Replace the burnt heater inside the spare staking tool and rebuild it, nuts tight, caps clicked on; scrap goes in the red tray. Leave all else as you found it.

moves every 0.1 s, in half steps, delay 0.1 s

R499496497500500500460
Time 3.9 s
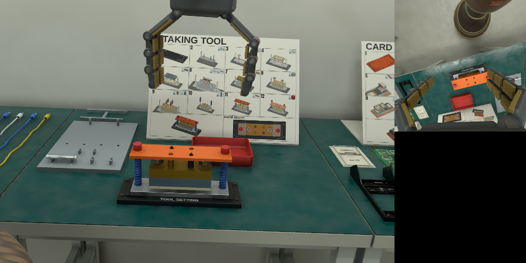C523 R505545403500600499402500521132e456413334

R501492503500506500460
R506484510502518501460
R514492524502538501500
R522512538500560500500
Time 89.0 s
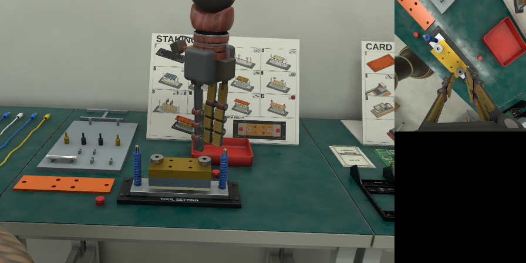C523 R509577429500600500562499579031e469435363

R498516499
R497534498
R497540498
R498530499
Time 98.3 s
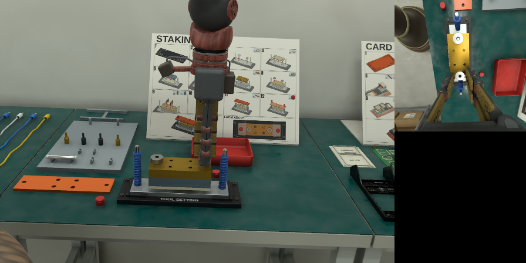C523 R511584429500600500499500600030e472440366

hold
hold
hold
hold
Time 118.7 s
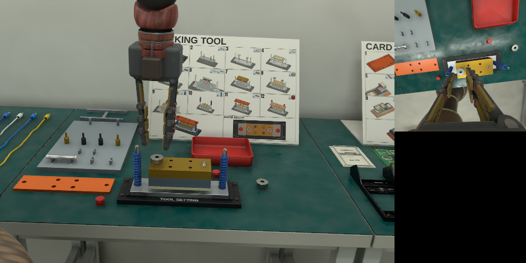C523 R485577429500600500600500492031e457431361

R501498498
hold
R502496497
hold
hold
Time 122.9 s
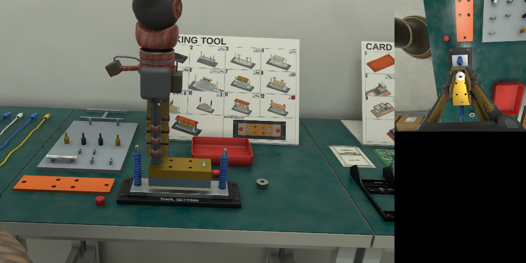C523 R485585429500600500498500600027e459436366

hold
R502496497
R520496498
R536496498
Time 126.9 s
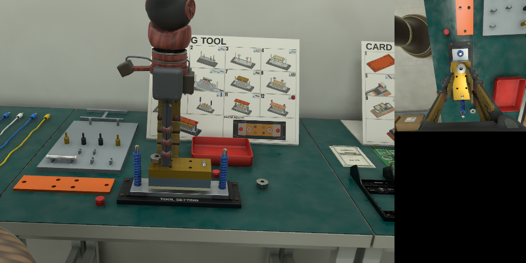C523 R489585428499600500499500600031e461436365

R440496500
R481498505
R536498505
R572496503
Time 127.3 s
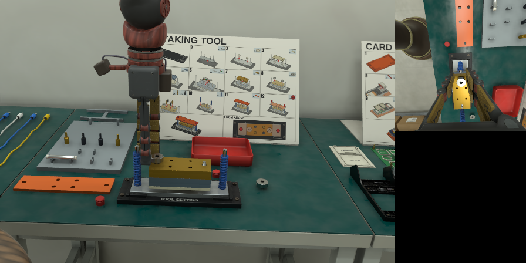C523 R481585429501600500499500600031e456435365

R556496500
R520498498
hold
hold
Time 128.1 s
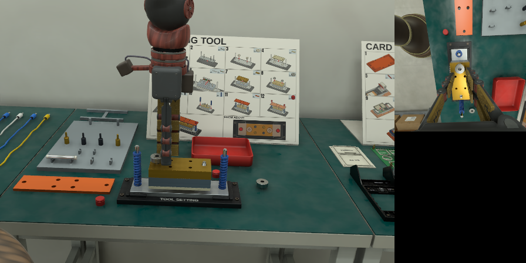C523 R490585429500600500499500600031e461436365

R460496489
R431496492
R443498499500500500500
R481498505
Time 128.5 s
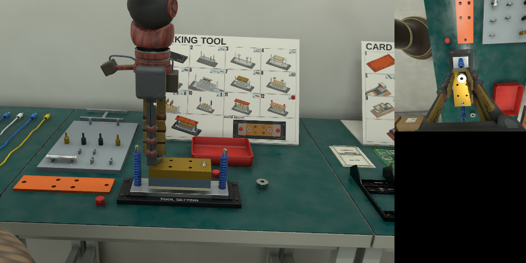C523 R481584428500600501499499600032e457435364

R534498506
R571496502
R557498494
R516496488
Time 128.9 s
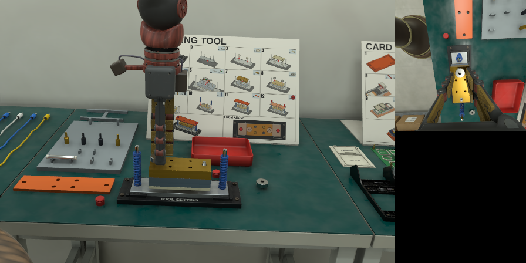C523 R489585429500600500499500600031e460436365

R460496489
R427496495
R438496499
R479498504
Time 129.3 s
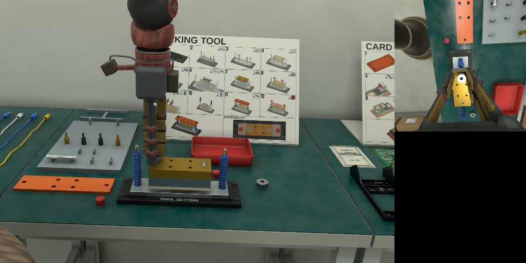C523 R481585428500600501499499600031e457435364

R535498507
R571498502
R557496494
R514496487
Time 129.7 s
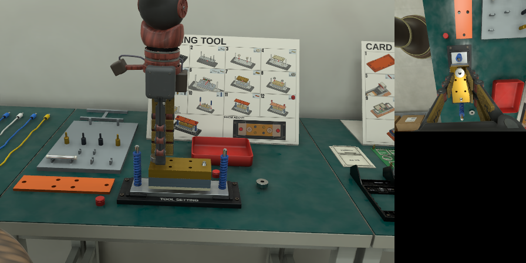C523 R489585429500600500499500600031e460436365

R460496489
R427496495
R438496499
R479496504
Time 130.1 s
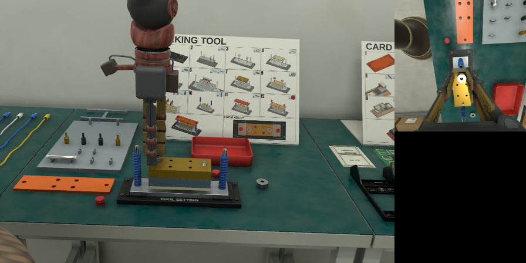C523 R481584428500600501499499600032e457435364

R535498504
R572498503
R557498494
R516496488
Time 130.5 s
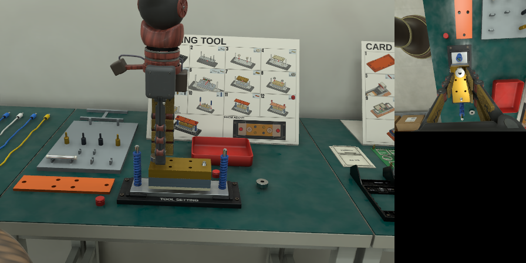C523 R489585429500600500499500600031e460436365

R460496489
R425496494
R440496500
R481498505
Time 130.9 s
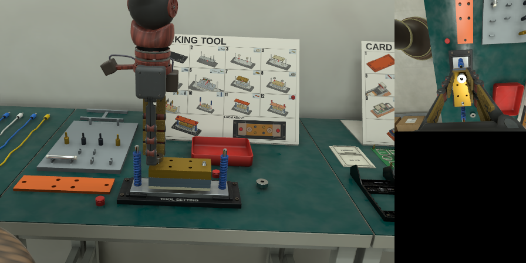C523 R481584428500600501499499600032e457435364

R535498504
R571496502
R557496494
R516498488
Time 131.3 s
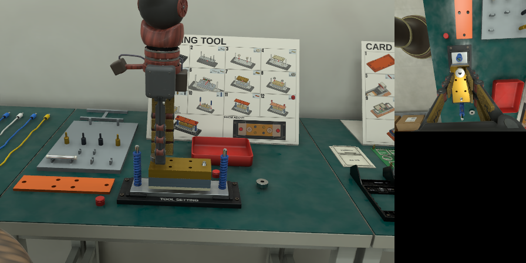C523 R489584429499600500499500600031e460436365

R460496489
R425496494
R438496499
R479498504
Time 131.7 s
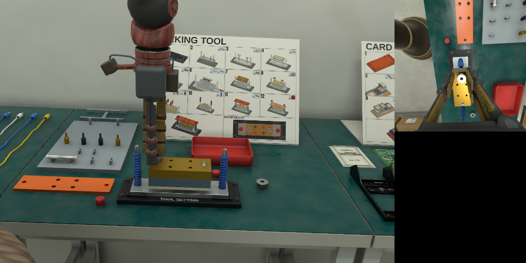C523 R481584428500600501499499600032e457435364

R536498505
R572498503
R557496494
R514496487
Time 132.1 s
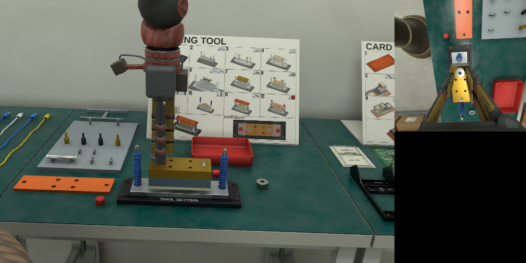C523 R489584429499600500499500600031e460436365

R460496489
R427496495
R438498499
R479498504
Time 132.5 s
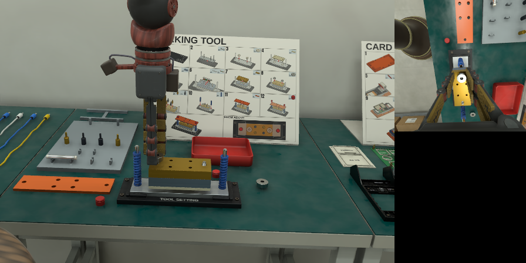C523 R481584428500600501499499600032e457434364

R535498504
R570496503
R556498500
R522498499
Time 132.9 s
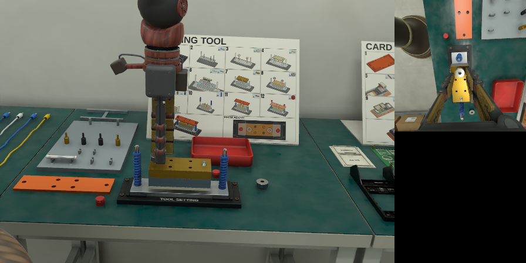C523 R489584429500600500499500600031e460436365

R499496497
hold
hold
hold
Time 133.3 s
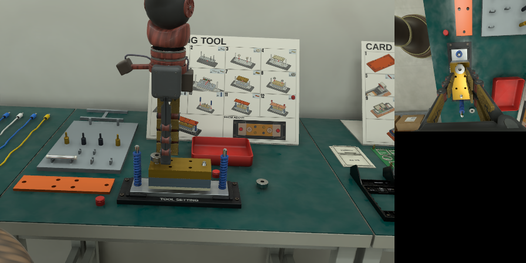C523 R490584429500600500499500600031e461436365

R501496494
R495496488
R462496490
R430498494
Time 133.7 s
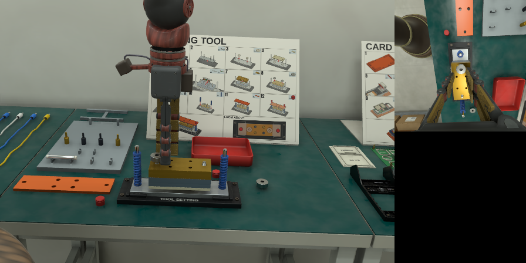C523 R489584428500600501499499600032e461436364

R441498498
R481498505
R535496504
R571496502
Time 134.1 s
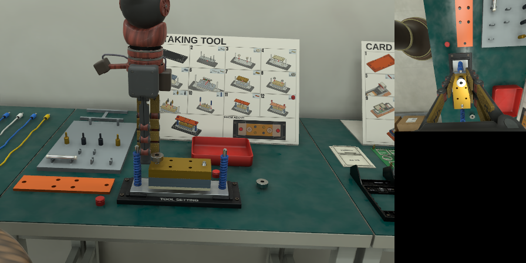C523 R481584429500600500499500600031e456435365

R557496494
R516498488
R462496490
R427496495
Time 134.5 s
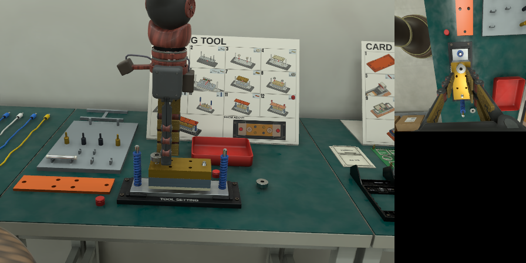C523 R489584428499600501499499600032e461436364

R440496500
R481498505
R535498504
R571496502
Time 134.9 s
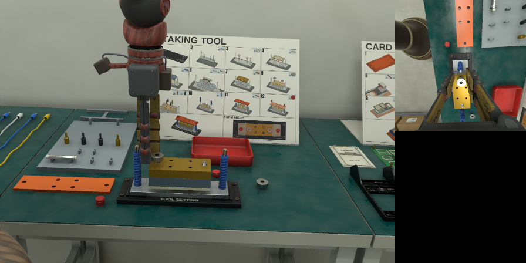C523 R481584429500600500499500600031e456435364

R557496494
R516498488
R460496489
R425496494
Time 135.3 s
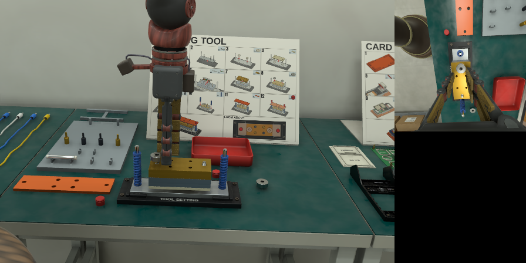C523 R489584428499600501499499600032e461436364

R440498500
R481498505
R535498504
R571496502
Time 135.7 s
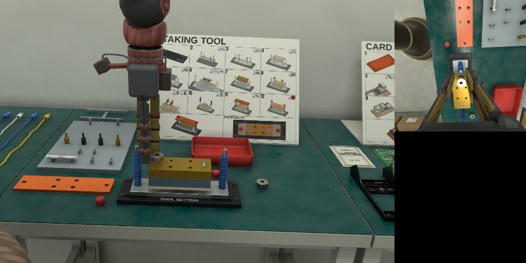C523 R481584428500600500499500600031e456434364

R557496494
R516496488
R460496489
R425496494
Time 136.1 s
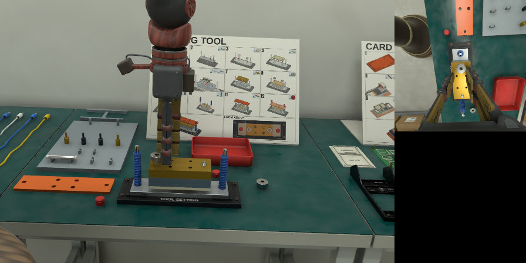C523 R489584428499600501499499600032e461436364

R438498499
R479498504
R535498507
R572496503
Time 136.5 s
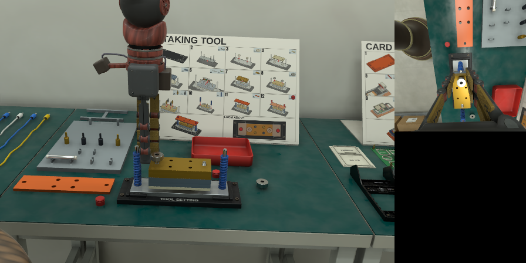C523 R481584428500600500499500600031e456434364

R557496494
R514498487
R460496489
R427496495
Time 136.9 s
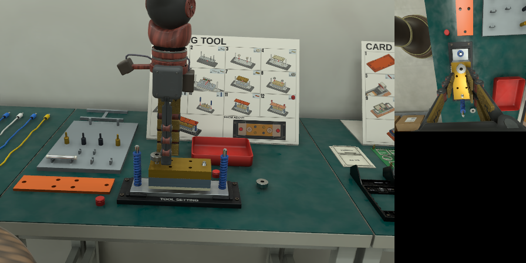C523 R489584428499600501499499600032e461436364

R438498499
R479498504
R535496504
R571496502
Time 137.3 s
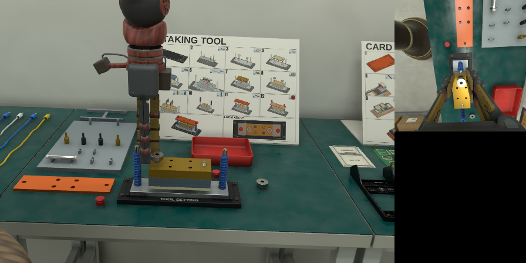C523 R481584428500600500499500600031e456434364

R557496494
R516498488
R462496490
R425496494
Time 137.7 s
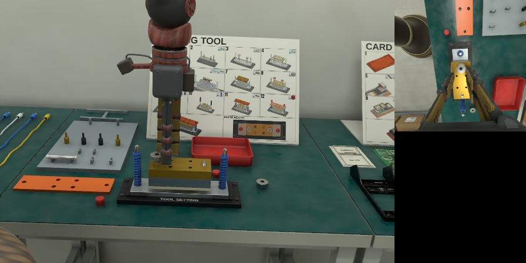C523 R489584428499600501499499600032e461435364

R438496499
R479498504
R535498504
R571496504
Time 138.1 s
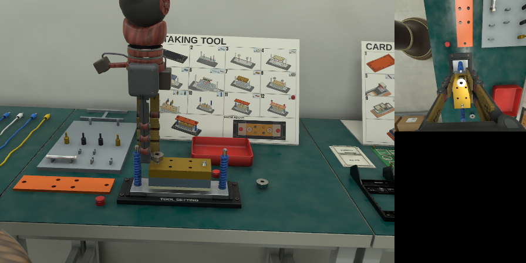C523 R481584428500600500499500600031e456434364

R557496501
hold
R499496497
hold
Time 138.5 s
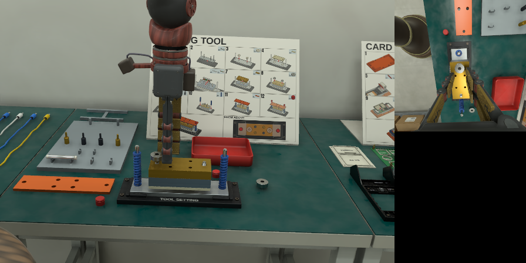C523 R490584429499600500499500600031e461436365

hold
R499498497
hold
hold
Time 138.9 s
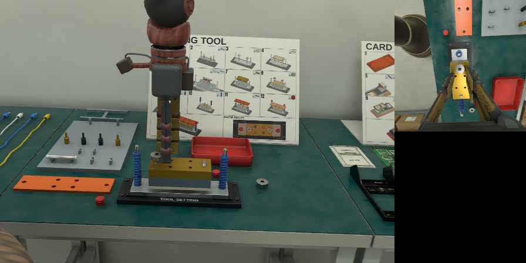C523 R490584429500600500499500600031e461436365

hold
R479496497
R464496495500506500500
R471498497500538500500
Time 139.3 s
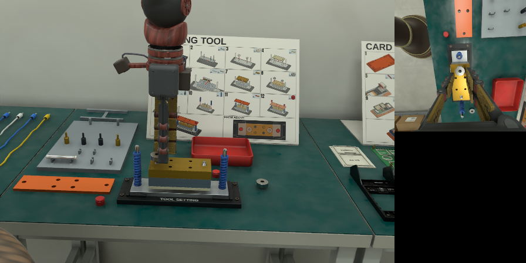C523 R487584429500600500499500600031e460436365

R489498498500574500500
R500498500500592500500
R501496498502594501500
R499496497502594501500
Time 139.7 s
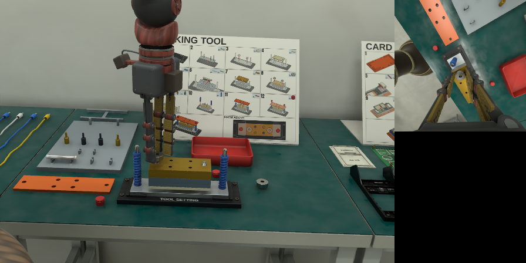C523 R485584429500600500550500586031e458435365

R499496497500594500500
R499498497499594502500
R501498498500588500500
R501498498500556500500
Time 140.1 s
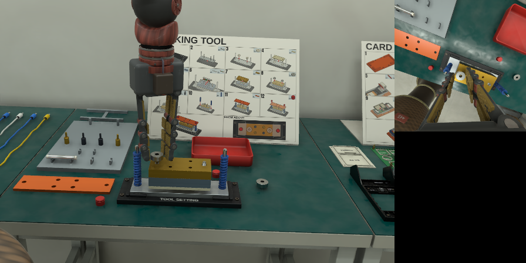C523 R485584428500600500594500534031e458435365

hold
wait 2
R499496497500500500485
hold
hold
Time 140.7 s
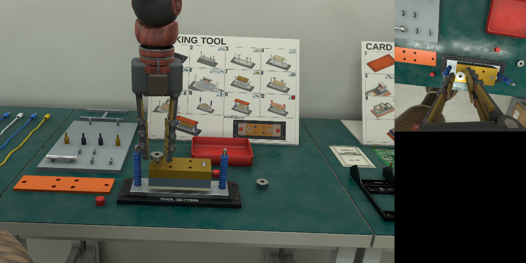C523 R485584428500600500598500518031e458435365

hold
hold
hold
hold
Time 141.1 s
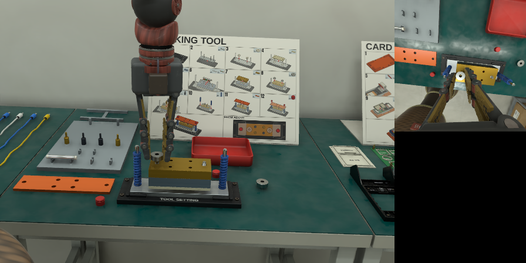C523 R485584428500600500598500518024e458435365

R501498498502500501492
R501498498502476501500
R501498498501436498500
R501498498501408498500
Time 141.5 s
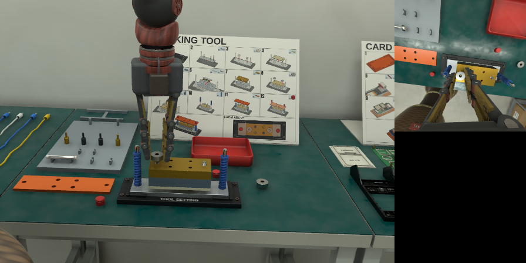C523 R485584428500600500597500524023e459435364

R499498497500398500500
R499498497500396500500
R501498498500396500500
R498498499500396500500
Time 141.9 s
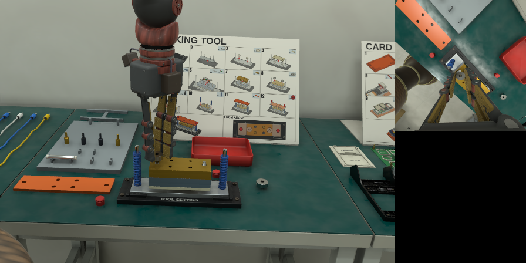C523 R485584428500600500557500582023e458435364

R498498499500396500500
R498498499500398500500
R499498497500398500500
R499496497500420500500
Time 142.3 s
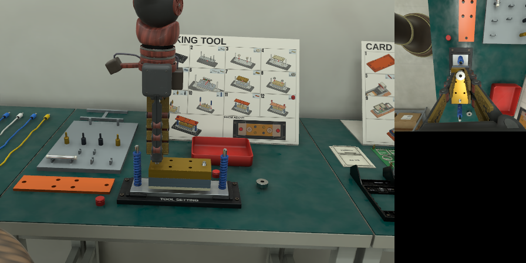C523 R485584429500600500484500599023e459435365

R499492497500460500500
R498490496
hold
hold
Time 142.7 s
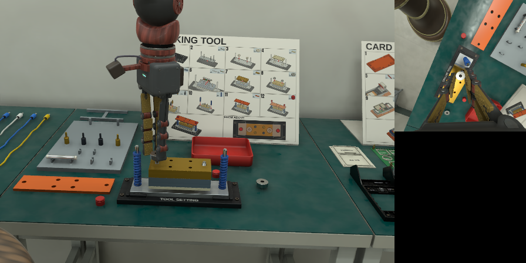C523 R485583428500600500449500586023e458435364

R500496500
hold
hold
R501478498
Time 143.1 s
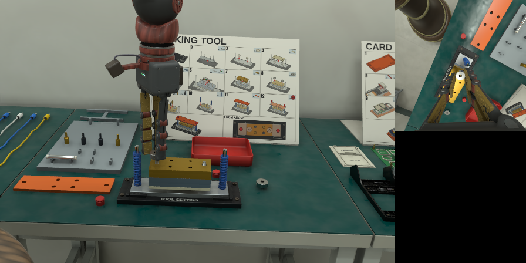C523 R485583429500600500449500586023e458435364

R501458498
R501450503500502500500
R499458513500508500500
R500484537500522500500
